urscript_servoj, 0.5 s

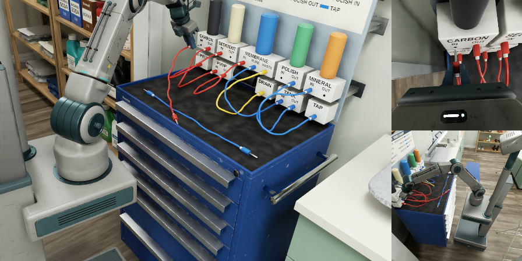R joints -29 34 6 72 -21 49 37, 665 332 131, 48 6 -88, 12 -99 0, 14. Torso joints 508. Base. Camera -207 -839 588, 54 67 -51, 81 -58 8
servoj([-0.5109, 0.6002, 0.0967, 1.2617, -0.3609, 0.8549, 0.6393])
rq_move(222)
set_torso([0.508])
set_base([0.000, 0.000, 0.0000])

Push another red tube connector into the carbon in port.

servoj([-0.4869, 0.6985, 0.1059, 1.1024, -0.3460, 0.9007, 0.5899])
rq_move(255)
